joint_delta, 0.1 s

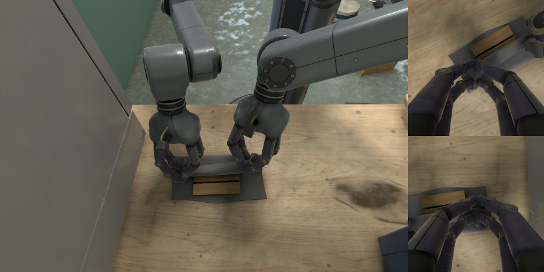R joints 40 -2 -66 76 27 -75 112, 636 221 52, 27 26 -93, 69 -73 0, 0, tips 22 -4 177, 22 8 178, -22 11 176, -22 -9 177. L joints 59 80 -88 122 -136 60 -14, 498 314 54, 39 13 -91, 32 -95 1, 0, tips 22 5 177, 22 -7 178, -22 -12 176, -22 9 177. Torso joints 825. Camera 699 478 582, -27 -47 -84, -76 64 -11

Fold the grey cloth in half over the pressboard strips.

R500503500501498502497500t500525485i500462477m500467480r500535479 L499500499500501504497500t500475485i500538476m500534480r500464478
